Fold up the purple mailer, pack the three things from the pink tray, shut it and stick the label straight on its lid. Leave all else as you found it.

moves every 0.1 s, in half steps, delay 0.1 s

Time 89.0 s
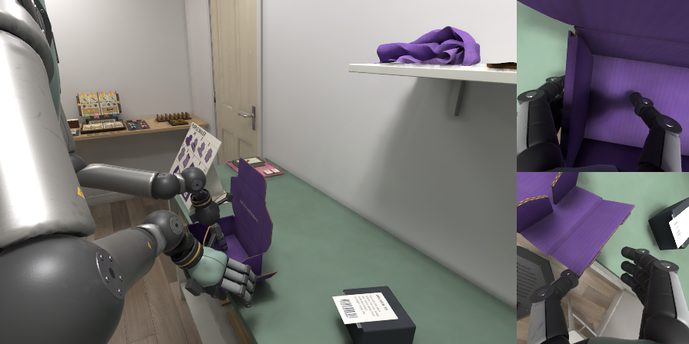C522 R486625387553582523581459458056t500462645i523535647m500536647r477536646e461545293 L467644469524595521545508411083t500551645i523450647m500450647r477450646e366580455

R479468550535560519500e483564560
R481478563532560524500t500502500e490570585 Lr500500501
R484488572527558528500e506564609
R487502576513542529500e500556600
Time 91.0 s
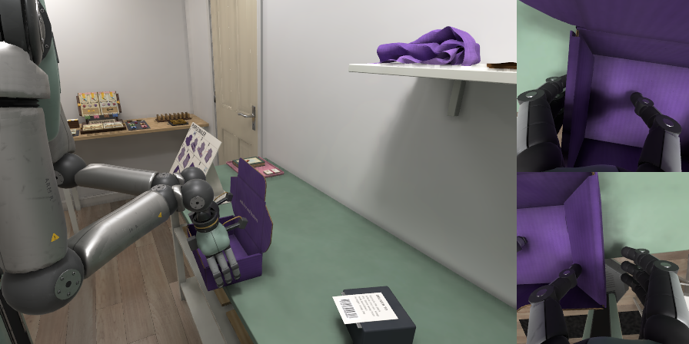C522 R476637418521597510539501408059t500458645i523535647m500536647r477536646e421580342 L467644469524595520545508411084t500552645i523450647m500450647r477450647e366580454

R505510496i500489500m500490500r500490500
R504510498t500501500i500489500m500489500r500489500 Lt500506500
R504510498i500488500m500488500r500488500
R503508499i500488500m500488500r500488500 Lt500506499
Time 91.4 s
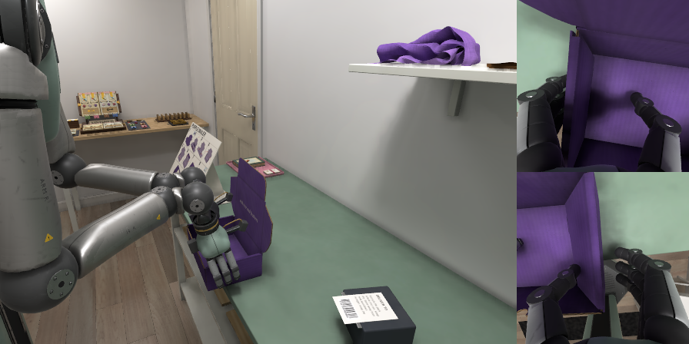C522 R476638418521597509539500408052t500457644i523526647m500527647r477527647e418580343 L467644469524595520545508411084t500552645i523450647m500450647r477450647e366580454

R503508499500500500500t500501500i500496500m500492500r500492500
R503508499t500507500i500500499m500501499r500501499
R502508501m500503499
R502508501497500501500t500509499i500498499m500500499r500501499
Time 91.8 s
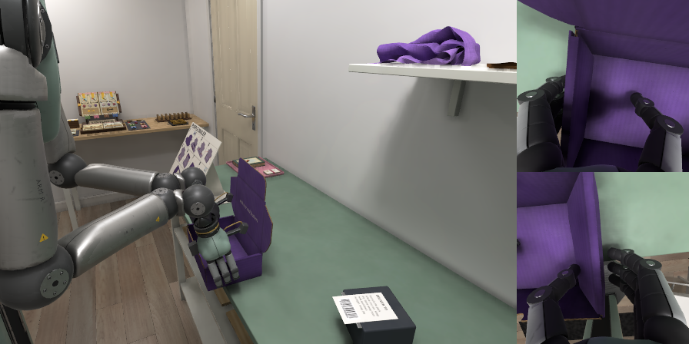C522 R477640418521597510539501408041t500457645i523517647m500515647r477516646e415580345 L467644469524595521545508411084t500552644i523450647m500450647r477450647e366580454

R501508498t500507500 Lt500506501
R501508498r500498500 Lr500500499
R500506500t500505500i500498500m500498500r500498500
R502506501i500498500m500498500r500498500
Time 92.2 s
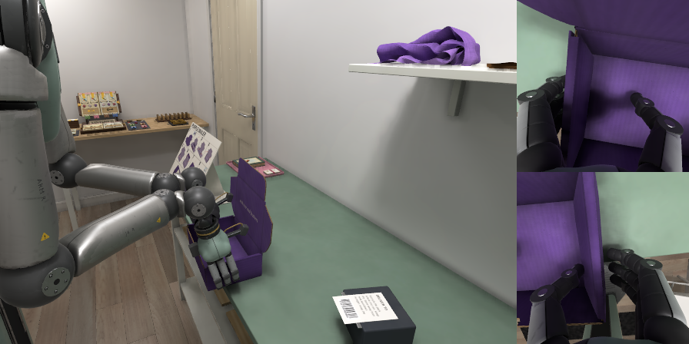C522 R476642418520598509539500408035t500463644i523515646m500516646r477517646e415580346 L467644469524595521545508411084t500552644i523450647m500450647r477450647e366580455

R502506501499500502500t500504500i500498500m500498500r500498500
R500506500t500504500i500498500m500498500r500498500
R501506498t500504500i500498500m500498500r500498500 Lr500500501
R501506498t500505499i500497500m500498500r500497500
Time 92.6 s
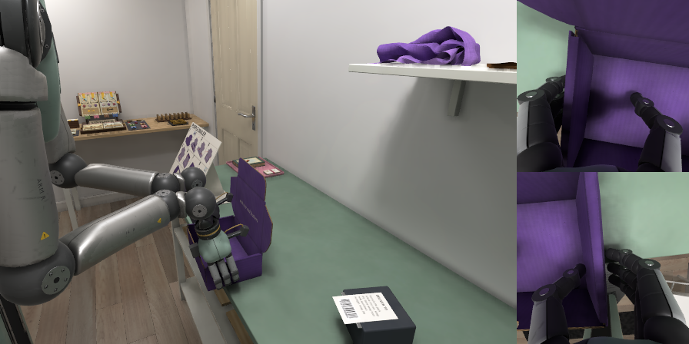C522 R476643418520598508539500408031t500466645i523513646m500514646r477515646e415580347 L467644469524595521545508411084t500552645i523450647m500450647r477450646e366580455

Rt500506499m500497500r500497500
Rt500507499i500497499m500497500r500497500
R501498498t500507499i500496499m500496499r500497499
Rt500508499i500495499m500496499r500496499
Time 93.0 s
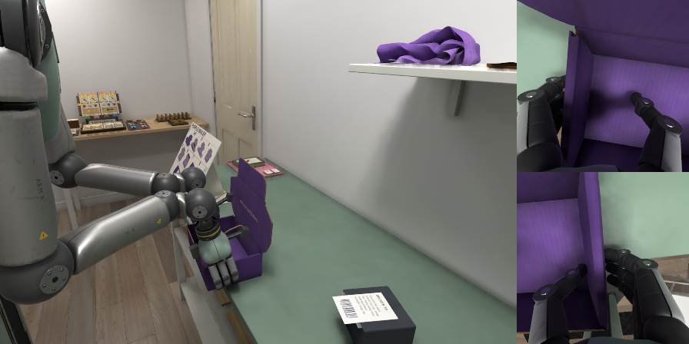C522 R476643418520598508539500408025t500468644i523511646m500511646r477512646e414580347 L467644469524595521545508411084t500552645i523450647m500450647r477450647e366580455

R502496497t500509498m500496499r500496499
R501494498t500511498i500494498m500495499r500496499
R501492498t500512497i500494498r500496499 Lt500506501
R501492498t500513497i500493498m500494498r500495499 Lr500501499
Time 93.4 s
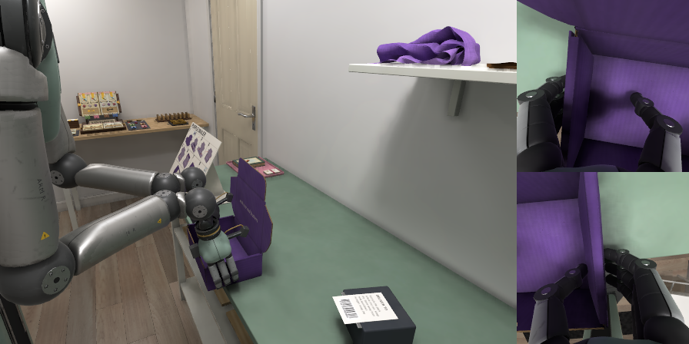C522 R476643418520598508539500408023t500469644i523510646m500510646r477510645e415580347 L467644469524595520545508411084t500552645i523450647m500450647r477450647e366580455

R501492498t500513497i500492497m500493497r500494498
R500490500t500514497i500491497m500493497r500494498
R500490500t500515496i500491496m500492497r500493498 Lr500499500
R500490500t500515496i500490496m500491497
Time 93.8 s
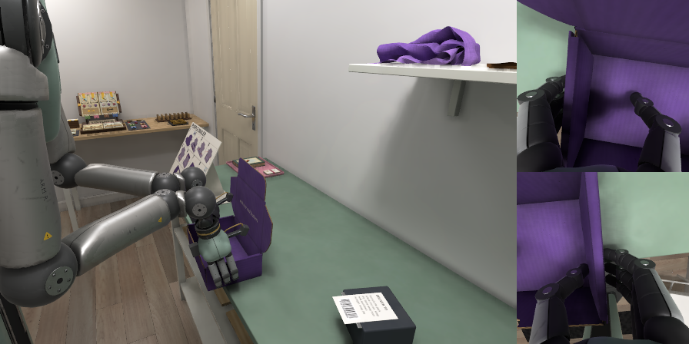C522 R476642418520598508538500408020t500471644i523509647m500509646r477509646e416580346 L467644469524595520544508411084t500552645i523450647m500450647r477451646e366580454

R500490500t500516495i500489495m500490496r500491497
R500492500
R500492500t500518495i500487495m500489496r500490496
R500490500 Lt500507500
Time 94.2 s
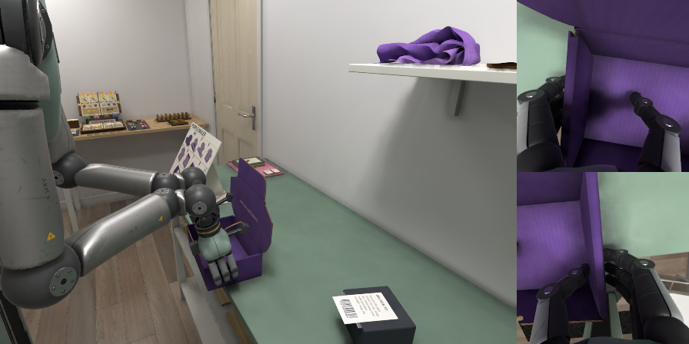C522 R476641418520598508538500408018t500473644i523509647m500508646r477508646e418580345 L467644469524595520544508411083t500551645i523450647m500450647r477450646e366580454

R500490500t500519493m500488495r500489495
R500490500t500519493i500486494m500487494
R499496502t500520493i500486493r500488495
R499502502
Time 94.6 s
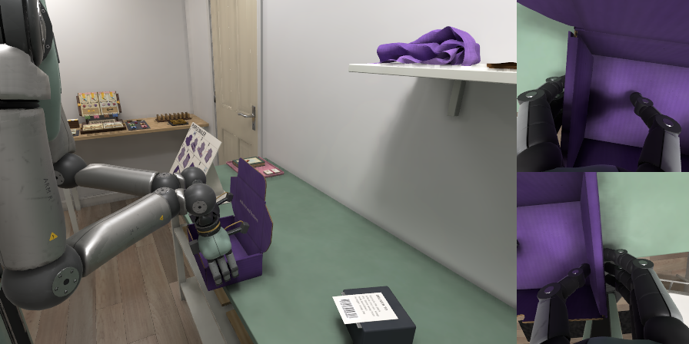C522 R477640418520598508538500408017t500474644i523508647m500508647r477508647e419580345 L467644469524595520544508411083t500551645i523450647m500450647r477450646e366580454

R497506501t500521492i500485492m500486493r500487494 Lt500507499
R497512501
R498516499t500522492i500484493m500485493
R498522499499498502500 Lt500507500
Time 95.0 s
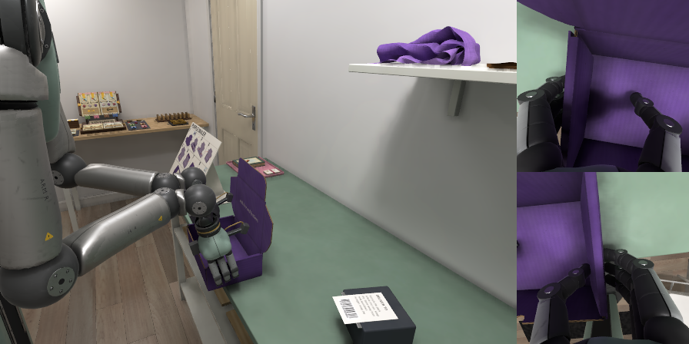C522 R477641418520598508538500408016t500474644i523508647m500508647r477508646e417580346 L467644469524595521545508411084t500551645i523450647m500450647r477450646e366580454

R499526502
R497530501t500523491i500486493m500487494
R498530499 Lr500500501
hold
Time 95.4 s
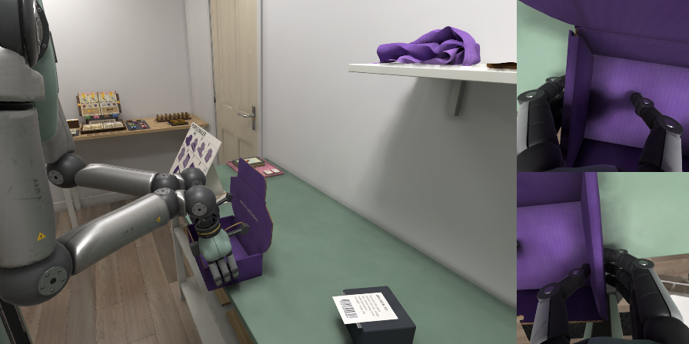C522 R477641418520598510539501408016t500475644i523508647m500508646r477508646e414580347 L467644469524595521545508411084t500552644i523450647m500450647r477450646e366579455

hold
R499526497t500519494i500488496m500488496r500489496
R500524496t500508498i500495498m500495498r500495498 Lt500506501
R501524494t500499500i500499500m500499500r500499500 Lr500501500
Ri500501500m500501500r500501500
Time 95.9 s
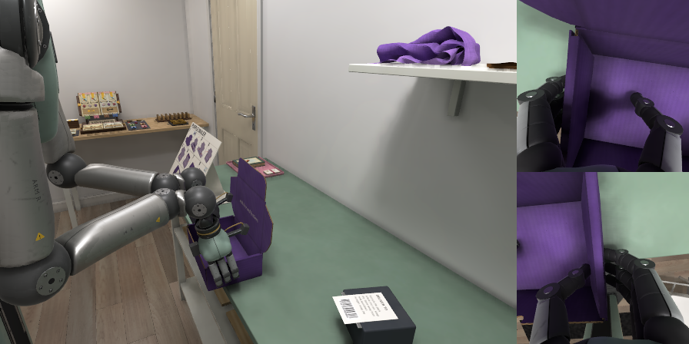C522 R477641418520598510539501408017t500474643i523509646m500509646r477509646e414580347 L467644469524595521545508411084t500552645i523450647m500450647r477449647e366580455

R500518496
Rt500502500i500501500m500501500r500501500
Rt500501501i500498499m500498499r500498499
Rt500511498i500492497m500492497r500493497
Rt500521494i500488495m500488495r500488495 Lt500505501
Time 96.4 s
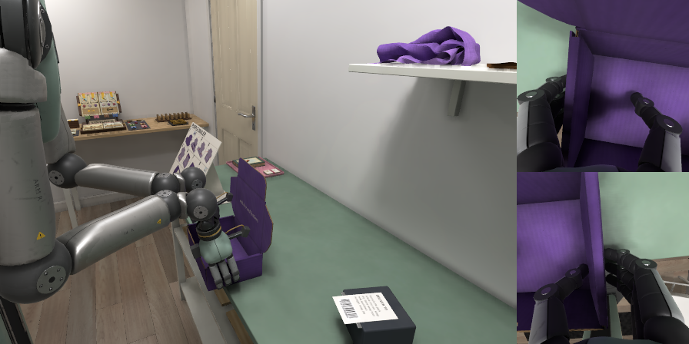C522 R477643418519598509539501408022t500471644i523511647m500511647r477510647e413580348 L467644469524595521545508411084t500552645i523450647m500450647r477450647e366580455

Rt500525492i500488495m500488495r500488495
R499506495i500488495 Lt500505500
R499504495m500488495
R499500495 Lt500505500
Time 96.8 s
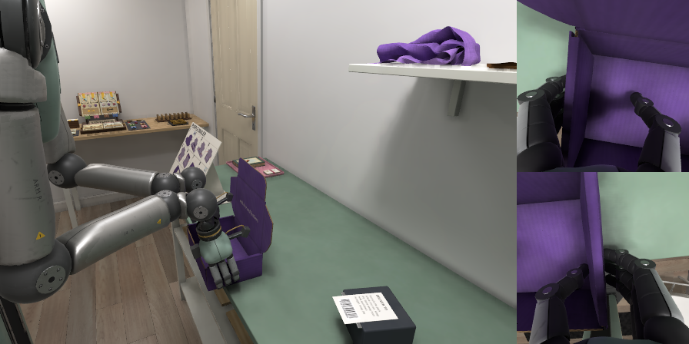C522 R477643418519598509539501408018t500473644i523508646m500508646r477508646e413580348 L467644469524595521545508411084t500552645i523450647m500450647r477450647e366580455

R498498496r500489495
R498494496t500521492i500487495m500487495r500488495
R497492498i500487495m500487495r500487495 Lt500505500
R497488501i500487495m500487495r500487495 Lr500500499
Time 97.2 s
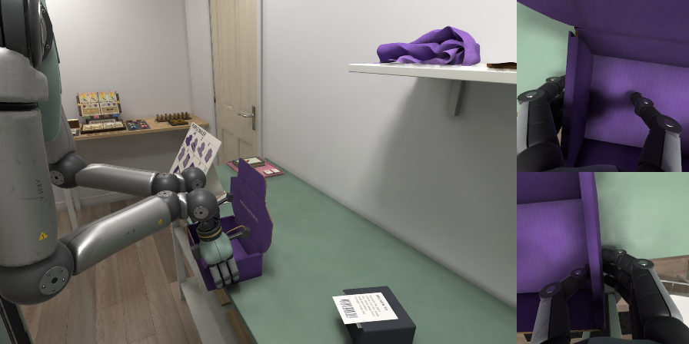C522 R477643417519598508539500408007t500480642i523505645m500505645r477505645e414580347 L467644469524595520544508411084t500552645i523450647m500450647r477450647e366580454

R499486502t500515494i500487494m500487494
R499486502t500514495i500488495m500488495r500489496
R498486503t500513495i500489495m500489495r500490496
R498484503t500512496i500491496m500491496r500491497 Lt500505501
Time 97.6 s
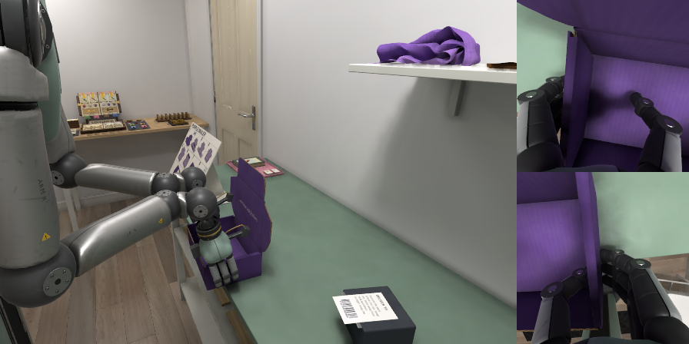C522 R477642417519598508539500408004t500481643i523503646m500503646r477503645e416580346 L467644469524595520544508411083t500551645i523450647m500450647r477450646e366580454

Rt500510496m500492496r500492496
R501488503t500509497i500492497m500493497r500493497 Lr500500501
R501494503t500507497i500493497r500494497
R498500503t500506498i500494497m500494497
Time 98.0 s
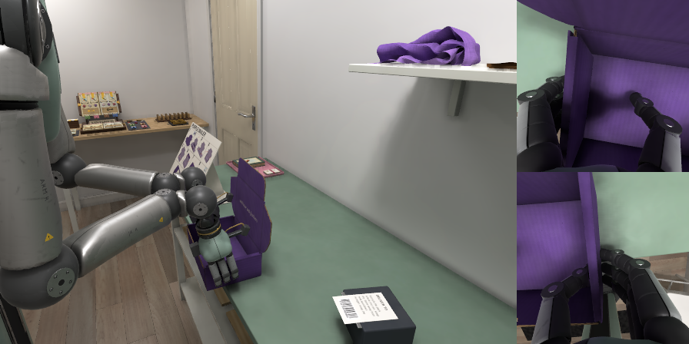C522 R477641417519598508539500408005t500481643i523503646m500503646r477503646e417580345 L467644469524595520544508411083t500551645i523450647m500450647r477450646e366580454

R498506503t500505498r500495497
R498510503t500504499m500495498 Lr500501500
R498514503i500495498r500496498 Lt500506501
R498516503t500505498
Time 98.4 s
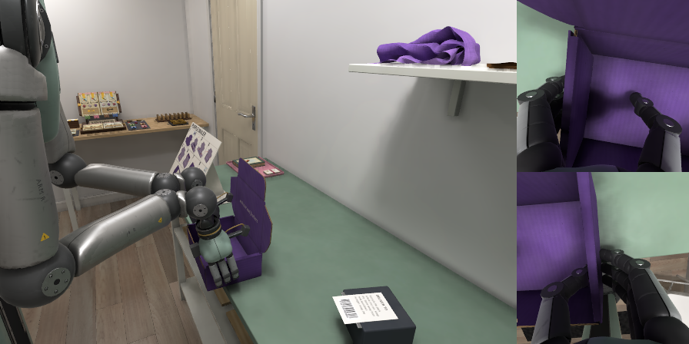C522 R477642417519598508539500408005t500480643i523503646m500503646r477503646e415580346 L467644469524595521544508411083t500551645i523450647m500450647r477449647e366580454

R498518503t500506498m500495498r500495498 Lr500501500
R498516503 Lt500506500
Lr500501500
R496510502i500494498m500494498 Lt500506500
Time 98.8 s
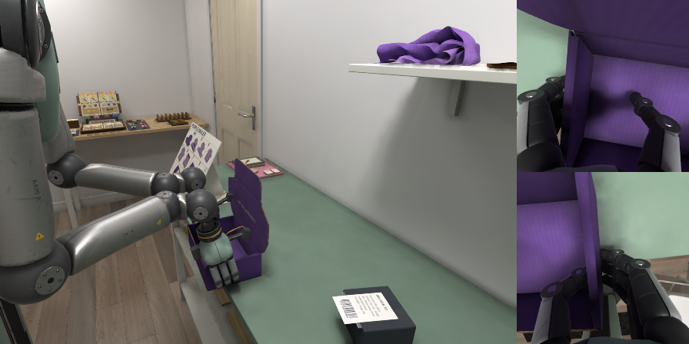C522 R477644417520598509539500408005t500480643i523503646m500503646r477503646e413580348 L467644469524595521544508411083t500551645i523450647m500450647r477450647e366580454

hold
hold
R497508501 L493512496
R498506499 L493498496
L496476495
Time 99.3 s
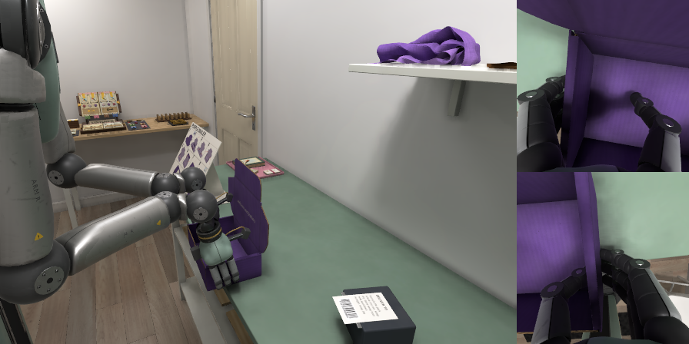C522 R477644417520598509539500408005t500480643i523503646m500503646r477503646e413580348 L466643469524595521544508411084t500552645i523450647m500450647r477450647e366580455

R500506500 L498454496
R513504498 L496438500t500497500
R526504495i500496498m500496498r500497499 L494432499
R543506491500498500500 L497428498t500496500
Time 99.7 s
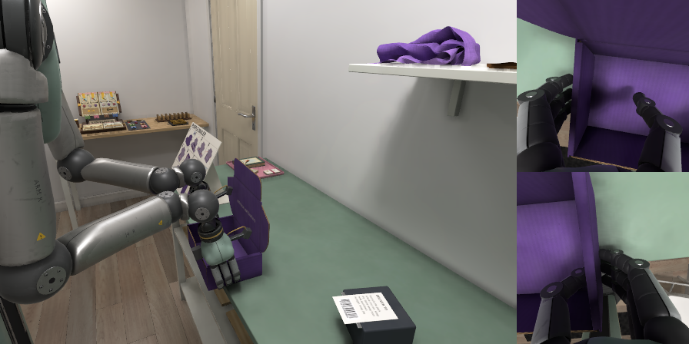C522 R479644417519598509539500408005t500479643i523502646m500502646r477502645e413580348 L466635468522595523544512411088t500556645i523450647m500450647r477450647e368578465

R557506488500496500500 L498428499502504501500r500499500
R566504488498496499500 L506434509507520504500
R568504488498496499500 L515444518513536506500
R566504488500496500500t500509497m500495498r500495498 L519446523516546505500
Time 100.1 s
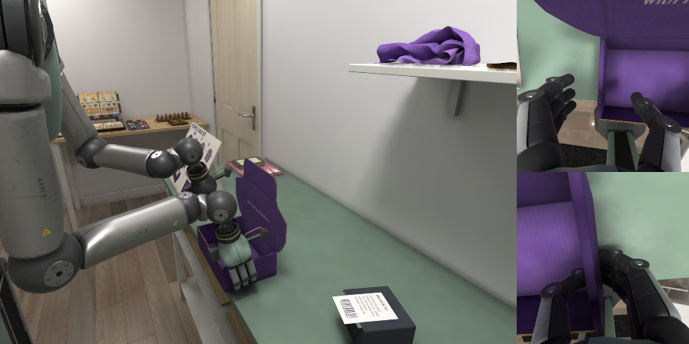C522 R490644416519598509541500409005t500479643i523502646m500502646r477503646e415580354 L465620469522594525538515409085t500553645i523450647m500450647r477450647e372574481

R558504489500496500500 L519444523519548504500
R548504490 L518444525519546504500
R538504491500498500500 L516448524516542505500
R519504493 L509468512510526503500
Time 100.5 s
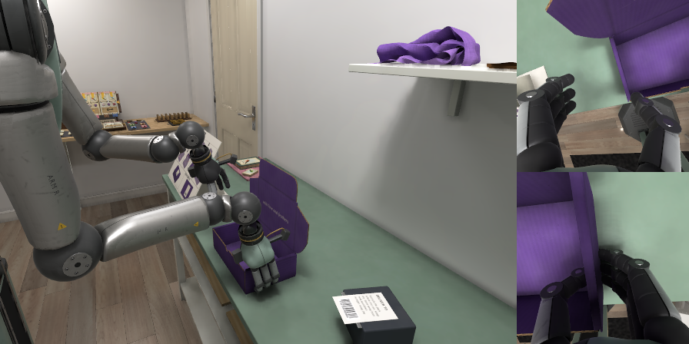C522 R503644414519598510544500410005t500479643i523502646m500502646r477503646e420579360 L470608475528592528504529404084t500552645i523450647m500450647r477450647e374570487

R505504496 L502488504
hold
hold
hold
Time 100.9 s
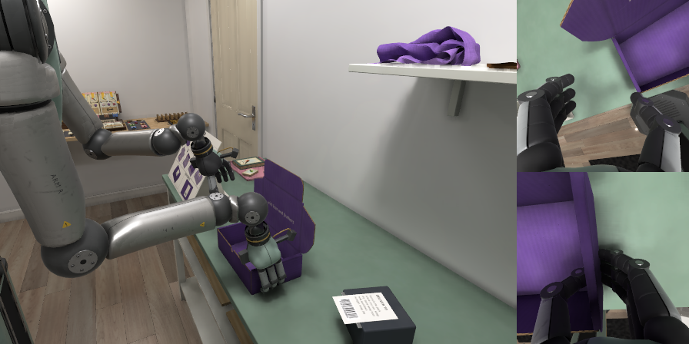C522 R506644414518598510544501410005t500479643i523502646m500502646r477502646e421579361 L471604477530591529492533406084t500552645i523450647m500450647r477450647e374570488

hold
L498500496
L497498493
hold
hold
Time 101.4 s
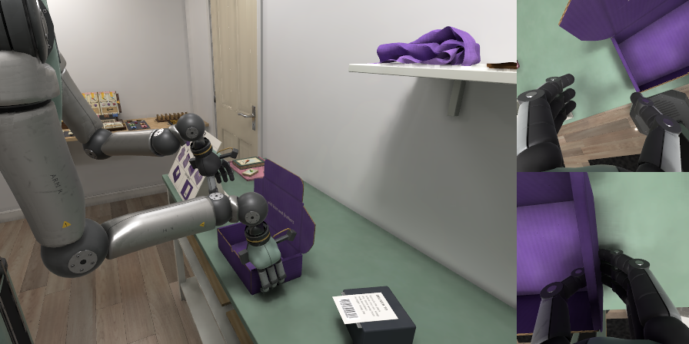C522 R506644414519598510544501410005t500479643i523502646m500502646r477502646e421579361 L471604476530591529492533406084t500552645i523450647m500450647r477450647e374570488

R498498499
hold
hold
hold
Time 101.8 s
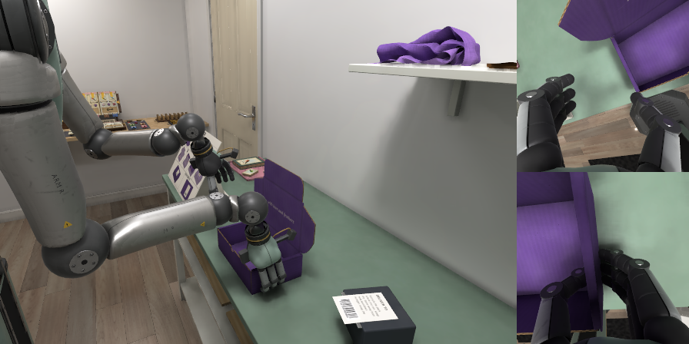C522 R506644414518598510544501410005t500479643i523502646m500502646r477503646e422579361 L471604476529591529492533406084t500552645i523450647m500450647r477450647e374570488

hold
Rt500508498i500497499m500496499r500496499 L508466514511528502500
Rt500503499i500499499m500498499r500498499 L521434531520556505500
R499494497t500499500i500500499m500500499r500500499 L525424536525564506500
R498484496i500501500m500501500r500501500 L525422536526566507500
